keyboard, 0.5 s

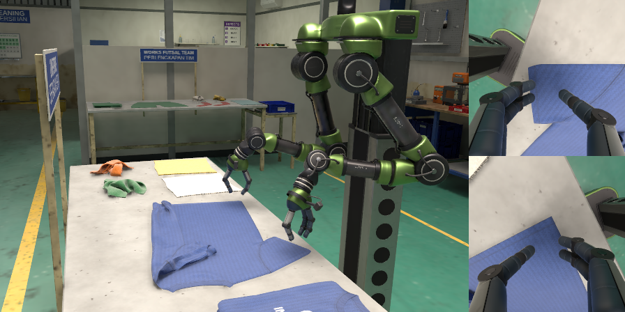R 20 574 1777, 0 100 0, 98 0 -19, 36, tips 0 -27 146, 12 26 147, -12 26 146. L 210 575 1332, 0 100 0, -78 0 -63, 36, tips 0 27 145, 12 -26 147, -12 -26 147. Base. Camera 1441, 0 23 97, 100 -1 0

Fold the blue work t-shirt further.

R> a2 f18 w8 q5 x1 L> d3 f20 w3 q4
